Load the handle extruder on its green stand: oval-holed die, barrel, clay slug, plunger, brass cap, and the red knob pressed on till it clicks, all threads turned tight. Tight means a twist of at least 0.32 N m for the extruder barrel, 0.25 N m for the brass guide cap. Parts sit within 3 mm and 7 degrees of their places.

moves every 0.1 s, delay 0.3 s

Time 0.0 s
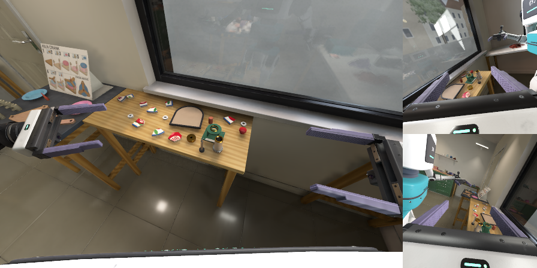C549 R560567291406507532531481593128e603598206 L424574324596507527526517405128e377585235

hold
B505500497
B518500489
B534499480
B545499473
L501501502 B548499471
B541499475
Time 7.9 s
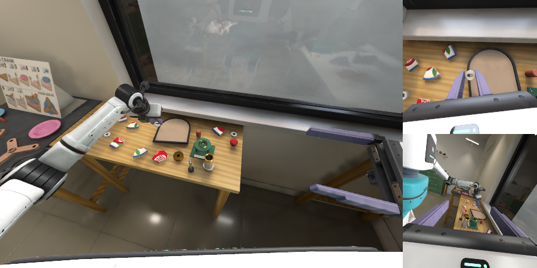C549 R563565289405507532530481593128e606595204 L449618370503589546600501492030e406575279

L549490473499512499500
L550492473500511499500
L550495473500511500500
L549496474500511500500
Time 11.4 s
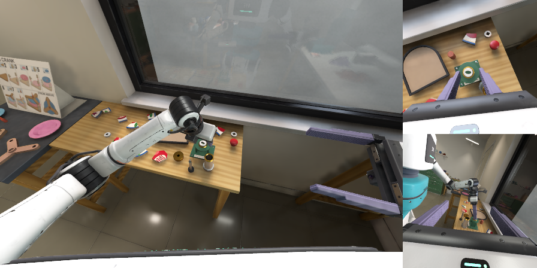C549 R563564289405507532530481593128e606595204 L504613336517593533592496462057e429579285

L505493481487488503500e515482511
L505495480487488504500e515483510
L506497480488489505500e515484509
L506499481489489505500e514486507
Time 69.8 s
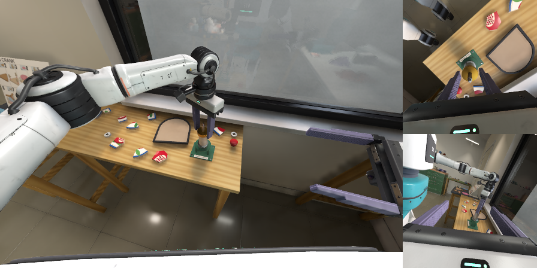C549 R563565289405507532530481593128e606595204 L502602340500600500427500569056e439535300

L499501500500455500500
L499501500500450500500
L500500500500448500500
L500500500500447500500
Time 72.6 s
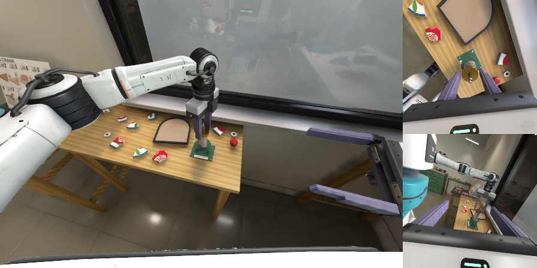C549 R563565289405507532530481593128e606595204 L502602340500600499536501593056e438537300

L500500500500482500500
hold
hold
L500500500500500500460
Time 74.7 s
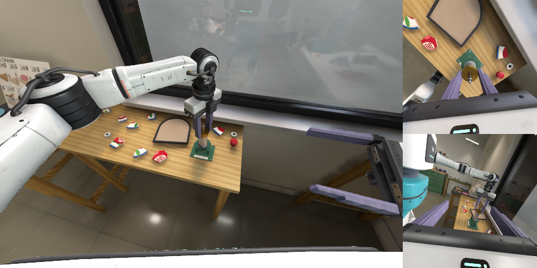C549 R563565289405507532530481593128e606595204 L502602340500600499583500556047e439536300

L500500499500552499500
L500500499500552499500
L500500499500551499500
L500500499500551499500
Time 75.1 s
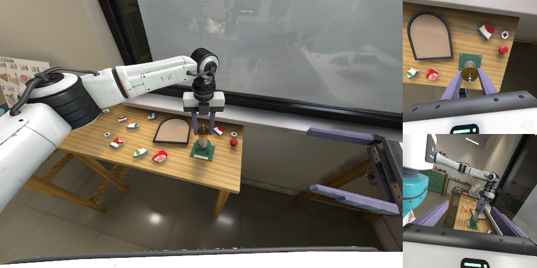C549 R563565289405507532530481593128e606595204 L502602340500600500598500482047e439536300

L500500499500552499500
L500500499499552499500
L500500499499551500500
L500500499499551500500
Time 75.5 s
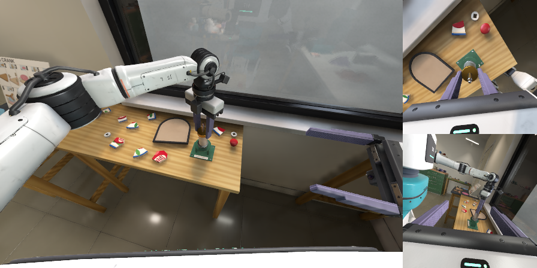C549 R563565289405507532530481593128e606595204 L502602340500600500558500419047e438536300

L500500500499552500500
L500500500499552500500
L500500500499551500500
L500500500500551500500
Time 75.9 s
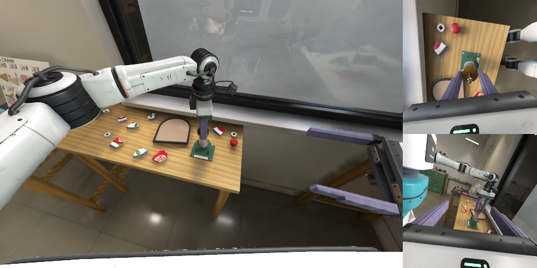C549 R563565289405507532530481593128e606595204 L502603340500600500485500401047e439536300

L500500500500551500500
L500500500499551500500
L500500500500552500500
L500500500500552500500
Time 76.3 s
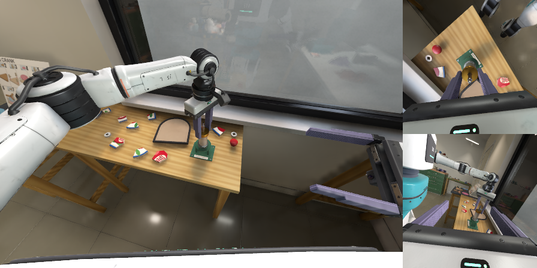C549 R563565289405507532530481593128e606595204 L502603340500600500420500440047e439535300

L500500500500551500500
L500500500500547500500
L500500500500541500500
L500500500500526500500
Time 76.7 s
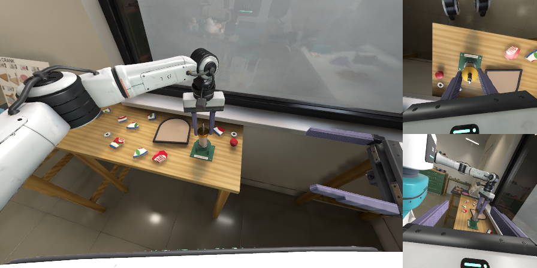C549 R563565289405507532530481593128e606595204 L502603340500600500401500513047e439535300

L500500500500510500500
hold
hold
L500500500500500500510
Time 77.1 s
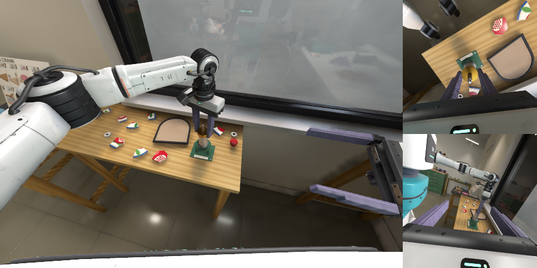C549 R563565289405507532530481593128e606595204 L502603340500600499419500558047e439535300

L500500500500500500509
hold
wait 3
L500500500500495500500
L500500500500481500500
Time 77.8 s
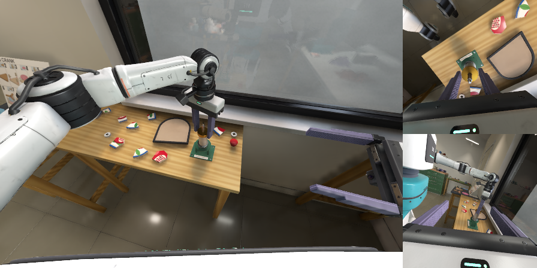C549 R563565289405507532530481593128e606595204 L502603340500600499419500558056e439535300

L500500500500467500500
L500500500500456500500
L499500500500451500500
L499500500500449500500
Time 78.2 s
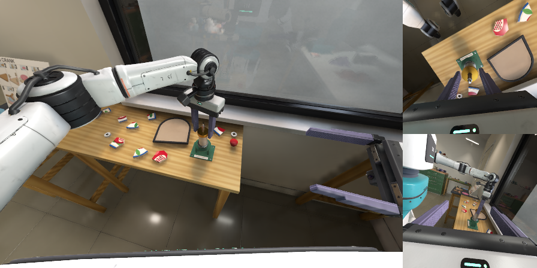C549 R563565289405507532530481593128e606595204 L502603340500600499409500542056e439535300

L500500500500448500500
L500500500500448500500
L500500500500449500500
L500500499500449500500
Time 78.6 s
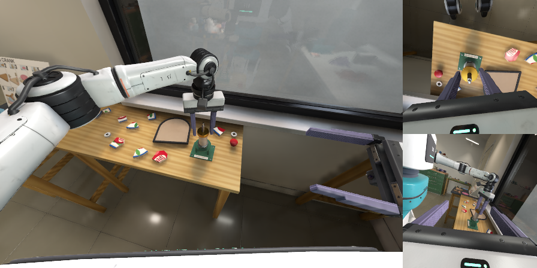C549 R562565289405507532530481593128e606595204 L502603340500600500405500470056e439535300

L500500499500449500500
L500500500500449500500
L500500500499449500500
L500500500499448500500
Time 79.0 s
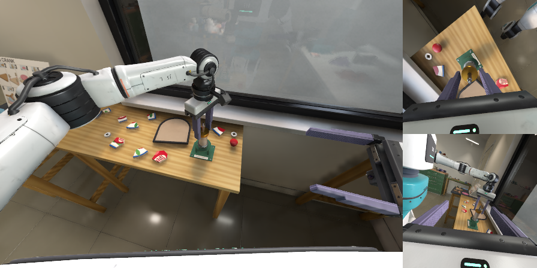C549 R563565289405507532530481593128e606595204 L502603339500600500453500412056e438535300

L500500500500448500500
L501500500500449500500
L501500500500449500500
L500500499500449500500
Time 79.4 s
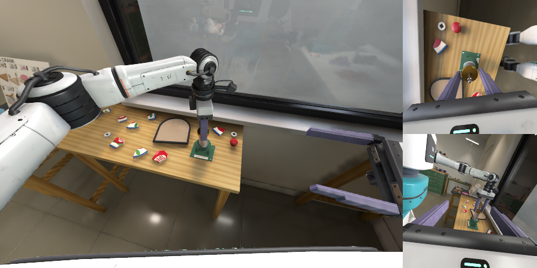C549 R563565289405507532530481593128e606595204 L502603340500600499528499404056e439536300

L500500499500449501500
L500500500500449501500
L500500501500448500500
L500500501500448500500
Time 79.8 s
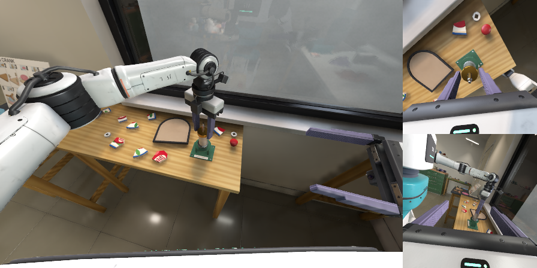C549 R563565289405507532530481593128e606595204 L502603339500600499587499450056e438536300

L500500500500449500500e500503500
L501500500500449500500
L500501500500449500500
L500500500499449501500
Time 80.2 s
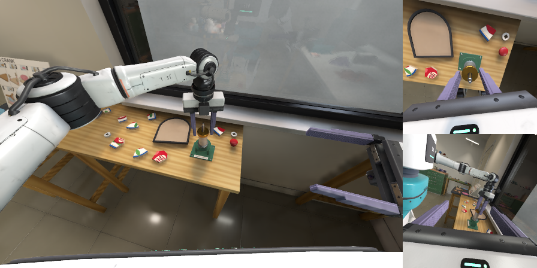C549 R562565289405507532530481593128e606595204 L502603340500600499597500525056e438536300

L500500500499448501500
L501500500500448500500
L500500500500451500500
L499500500500456500500
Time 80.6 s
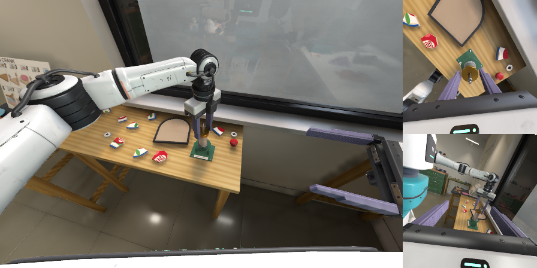C549 R563565289405507532530481593128e606595204 L502603340500600499552501585056e439537300

L500500500500466500500
L500500500500482500500
hold
hold
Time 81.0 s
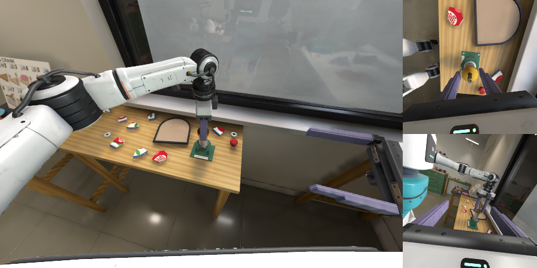C549 R563565289405507532530481593128e606595204 L502603340500600500485501599056e439537300

L500500500500500500460
L500500500500500500460
L500500500500501500460
hold
hold
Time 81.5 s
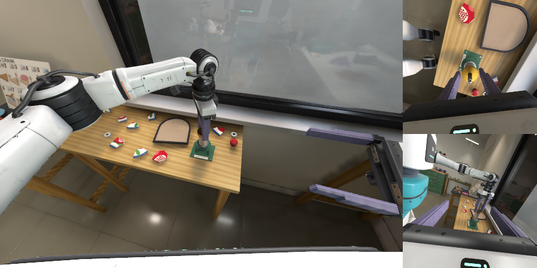C549 R563565289405507532530481593128e606595204 L502603340500600500475501597056e439537300

L500500500500500500490
L500500500500501500490
L500500500500512500490
L500500500500526500500
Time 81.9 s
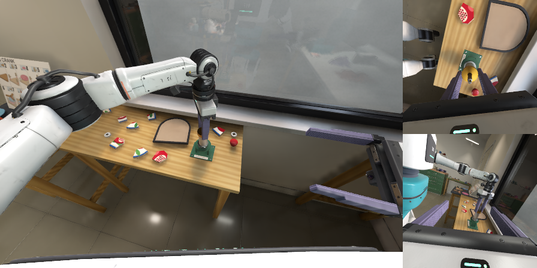C549 R563565289405507532530481593128e606595204 L502603340500600500476501597047e439537300

L500500500500539500500
L500500500500547500500
L500500500500551500500
L500500500500552500500
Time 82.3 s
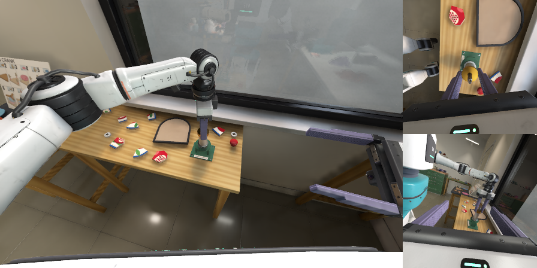C549 R563565289405507532530481593128e606595204 L502603340500600499511501599047e439537300

L500500499500551500500
L500500499500551500500
L500500499500552499500
L500500499500552499500
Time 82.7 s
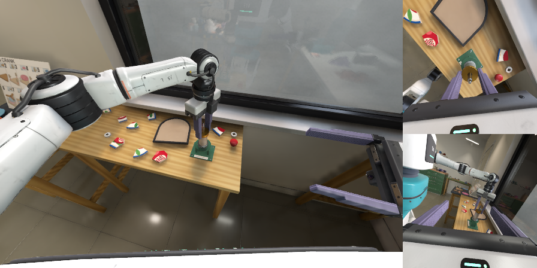C549 R563565289405507532530481593128e606595204 L502603340500600499577501564047e439537300

L500500499500551499500
L500500499500551499500
L500500499500552499500
L500500499500552499500
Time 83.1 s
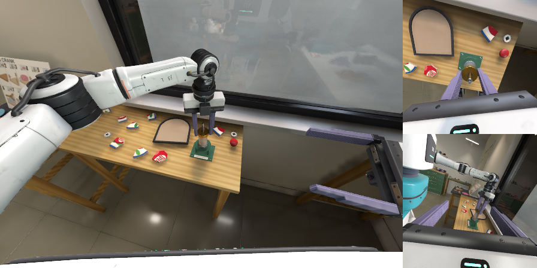C549 R562565289405507532530481593128e605595204 L502603340500600499600500492047e439536300

L500500499500551499500
L500500499500551499500
L500500499499551499500
L500500499499552499500
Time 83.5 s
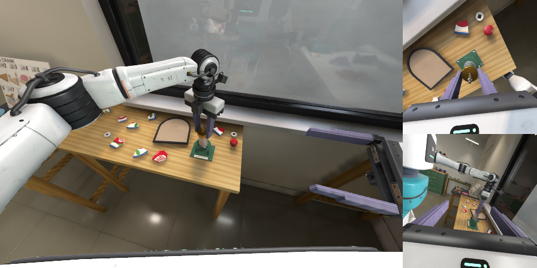C549 R563565289405507532530481593128e605595204 L502603340499600500566500425047e439536300

L500500499499552499500
L500500500499551500500
L500500500499551500500
L500500500499552500500
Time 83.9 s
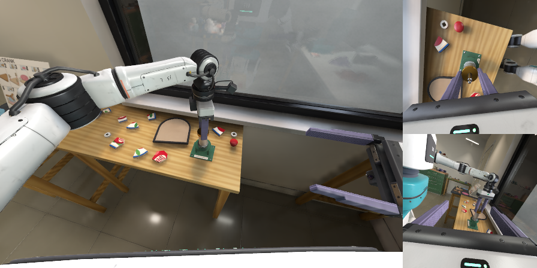C549 R563565289405507532530481593128e605595204 L502603340500600500494500400047e438536300

L500500500500552500500
L500500500500551500500
L500500500500551500500
L500500500500551500500
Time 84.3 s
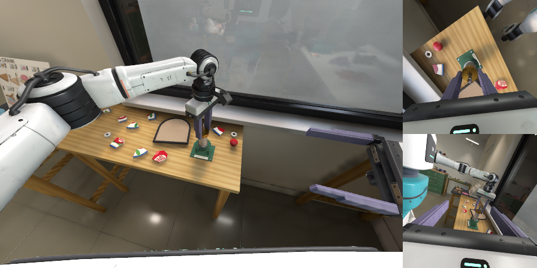C549 R563565289405507532530481593128e606595204 L502603340500600500426500432047e438536300

L500500500500551500500
L500500500500551500500
L500500500500548500500
L500500500500541500500
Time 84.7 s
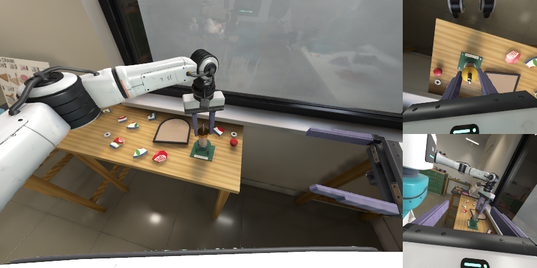C549 R563565289405507532530481593128e606595204 L502603340500600500400500502047e439536300

L500500500500526500500
L500500500500511500500
hold
hold
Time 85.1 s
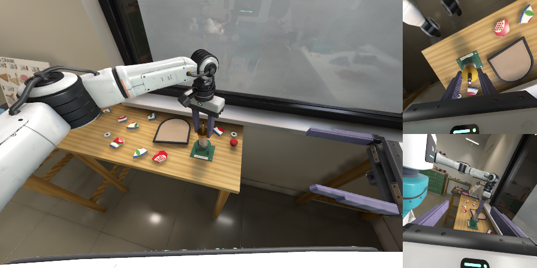C549 R563565289405507532530481593128e606595204 L502603340500600500418500557047e439536300

L500500500500500500510
hold
hold
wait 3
L500500500500499500500
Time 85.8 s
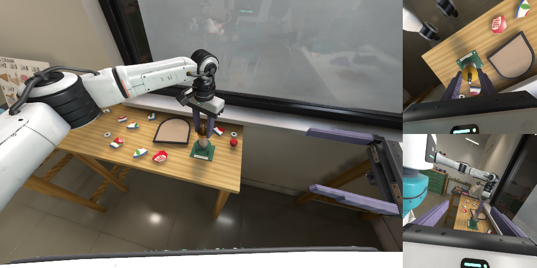C549 R563565289405507532530481593128e606595204 L502603340500600500419500558052e439536300

L500500500500487500500
L500500500500472500500
L499500500500459500500
L499500500500451500500
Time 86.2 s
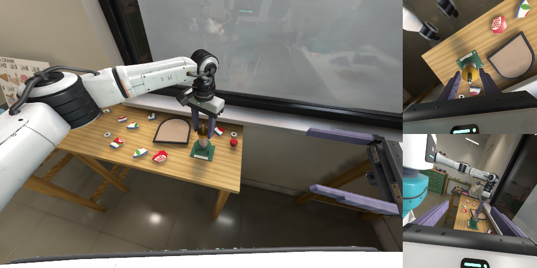C549 R563565289405507532530481593128e606595204 L502603340500600500415500552057e439536300

L500500500500448500500
L500500500499447500500
L500500500499446500500
L500500499500446500500
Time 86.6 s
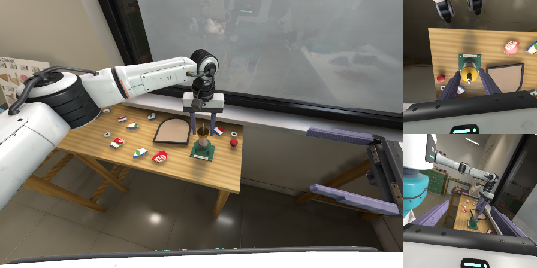C549 R563565289405507532530481593128e606595204 L502603340500600500401500486057e439536300

L500500499500447500500
L500500500500447500500
L500500500500447500500
L500500500500447500500
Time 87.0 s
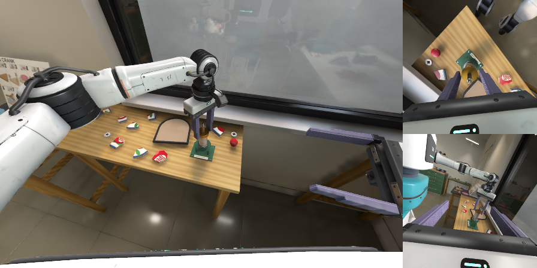C549 R563565289405507532530481593128e606595204 L502603339500600499441500419057e438536300

L500500500500446500500
L500500500500446500500
L500500500500447500500
L500500500499447500500
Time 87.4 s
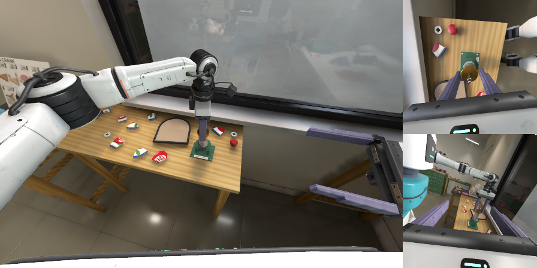C549 R563565289405507532530481593128e606595204 L502603340500600500518500402057e438536300

L500500499499451500500
L501500499500458501500
L501500500500473501500
L500500501500489500500
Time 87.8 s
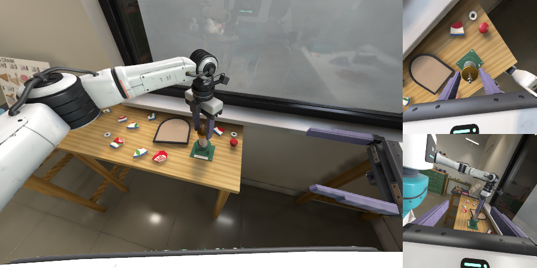C549 R563565289405507532530481593128e606595204 L502603339501600499582499442057e438536300

L500500500
hold
L500500500500501500460
L500500500500500500460
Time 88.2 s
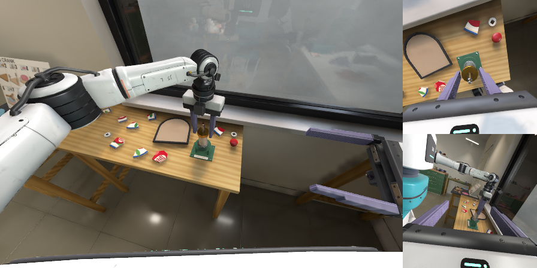C549 R562565289405507532530481593128e605595204 L502603339500600499593500464057e439536300

L500500500500500500460
hold
L500500500500500500460
L500500500500500500490
L500500500500501500490
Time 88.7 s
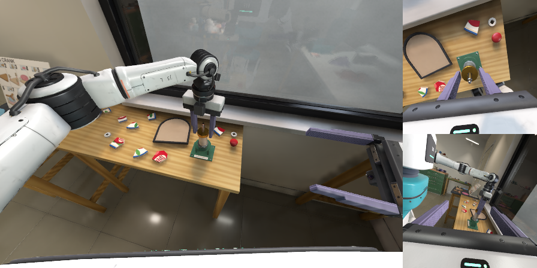C549 R562565289405507532530481593128e606595204 L502603339500600499593500464048e439536300

L500500500500512500490
L500500500500526500500
L500500500500538500500
L500500500500546500500
L500500500500550499500
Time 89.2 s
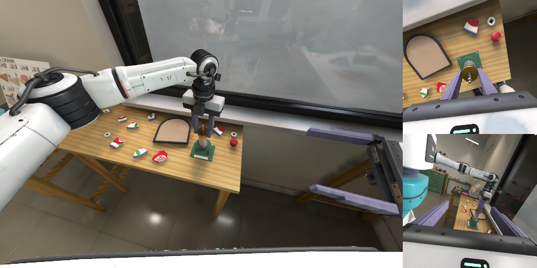C549 R563565289405507532530481593128e606595204 L502603339500600499588500453048e439536300

L500500500500551499500
L500500500500552500500
L501500500500552499490
L500500500500552499490
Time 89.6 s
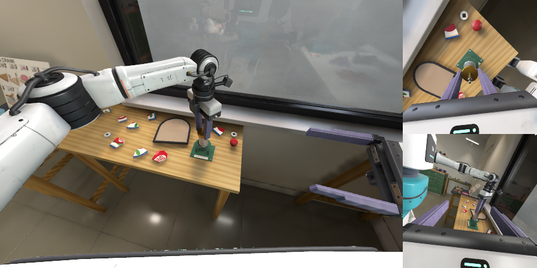C549 R563565289405507532530481593128e606595204 L502603340500600500541500409048e438536300

L500500500500552500490
L500500500500552500500
L500500500500552500500
L500500500500553500500
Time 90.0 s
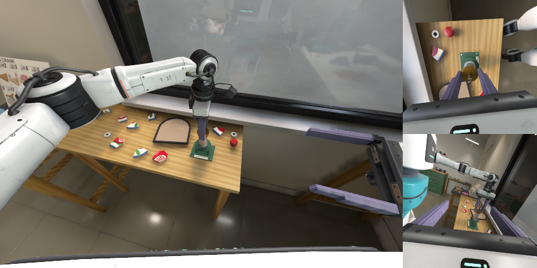C549 R562565289405507532530481593128e605595204 L502603340500600500469500405048e438536300

L500500500500553500500
L500500499500552500500
L500500499500552500500
L500500500501544500500
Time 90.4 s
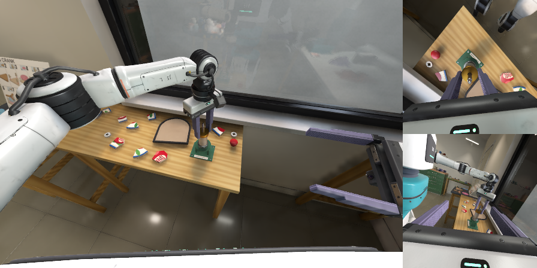C549 R562565289405507532530481593128e605595204 L502603340500600499413500451048e439536300

L500500500500535500500
L500500500500522500500
hold
hold
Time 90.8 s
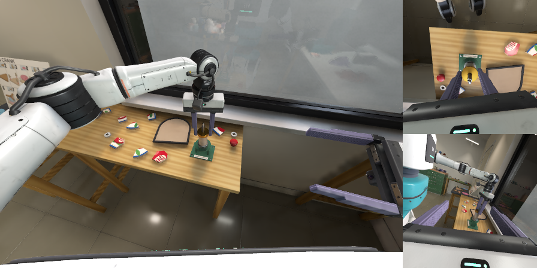C549 R563565289405507532530481593128e605595204 L502603340500600500401500516048e439536300

R500500500500500500460 L500500499500503500511
R500500500500500500460
R500500500500500500460
hold
R500500500500500500460
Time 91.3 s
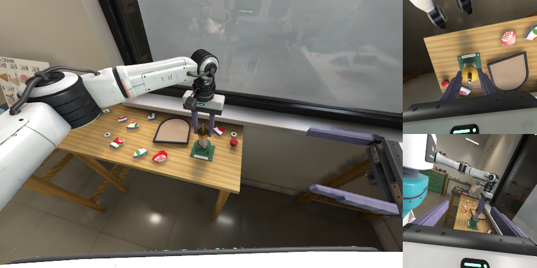C549 R563565289405507532530481593128e606595204 L502603340500600499404500527047e439536300

R500500500500500500460
R500500500500500500470 L499500501
hold
hold
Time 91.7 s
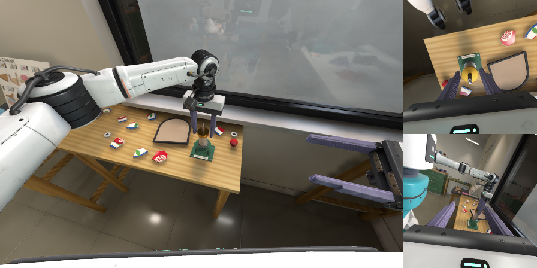C549 R563565289405507532530481593088e606595204 L502603340500600499404500529058e439536300

hold
L500499500
R497504505498501498500 L500493500
R494510512495503496500 L500484500
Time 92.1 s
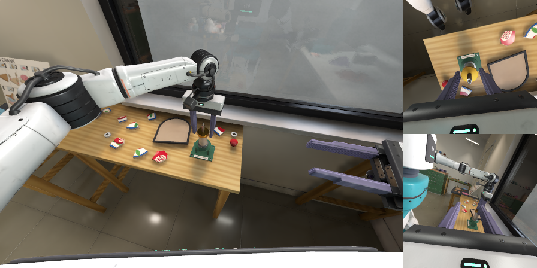C549 R563565289405507532530481593058e606595204 L502603340500600499404500529058e439536300

R491517520491505494500 L498472499
R488523526487507492500 L495461498500499500500
R487526529485509490500 L489455497501491500500
R488527530484511489500 L483454496502480500500
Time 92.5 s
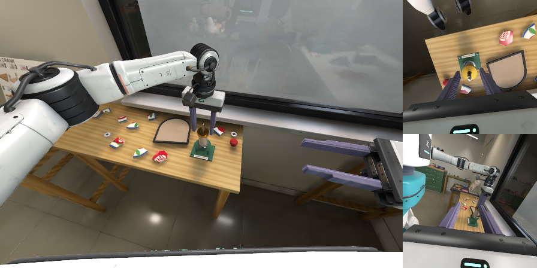C549 R560569294407514535533487593058e608593205 L502596340500600499404500529058e438532300

R488526529484512489500 L477458494503469501500
R489526529484513489500 L472464492504461501500
R490525528485514489500 L468472491505458500500
R490525527485514489500 L465479491505457499500
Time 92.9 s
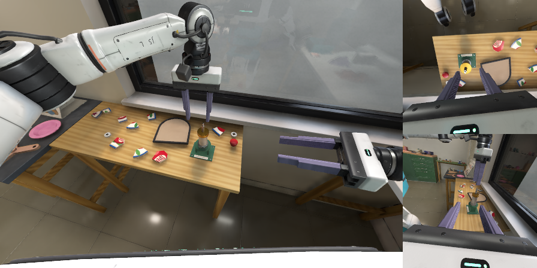C549 R554580307417537541545502589058e617587211 L495577338499600503400499501058e432522299

R490524526486515490500 L464486490505457498500
R491524526487516490500 L463491490505457497500
R492525526487517490500e501495547 L463495490506457497500
R493525526488517490500e487511549 L464498490506457496500
